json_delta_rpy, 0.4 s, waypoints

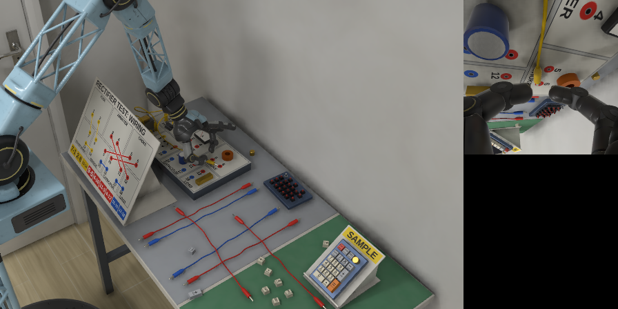R 702 -27 68, 32 -41 -85, 93 30 20, 20, tips 0 -23 158, 30 123 159, 0 21 160, -30 125 157. Base. Camera -204 -1207 1358, 49 58 -65, 76 -64 1

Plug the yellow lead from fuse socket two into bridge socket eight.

{"arm": {"position": {"x": 0.8, "y": -1.8, "z": -27.5}, "rotation": {"roll": -0.5, "pitch": -0.4, "yaw": 0.0}, "thumb": {"thumb_x": 0.0, "thumb_y": 0.1, "thumb_z": 0.1}, "index": {"index_x": 0.0, "index_y": 2.5, "index_z": -2.4}, "middle": {"middle_x": 0.0, "middle_y": -1.1, "middle_z": 0.0}, "ring": {"ring_x": 0.0, "ring_y": 0.1, "ring_z": -0.1}}}
